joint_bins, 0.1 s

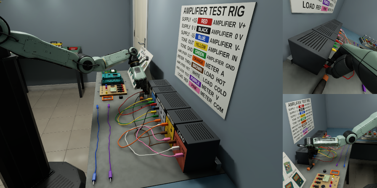R joints -70 54 44 -39 -105 115, 443 603 90, 15 13 -98, 65 -76 0, 0, tips 19 45 148, 21 70 151, 8 54 75, -13 52 67. Torso joints 571. Base. Camera 944 -334 576, -44 78 -44, 87 49 1

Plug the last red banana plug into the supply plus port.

125 118 144 119 130 130 0 126 121 130 126 137 131 128 128 128 128 128 128 128 128 128 128
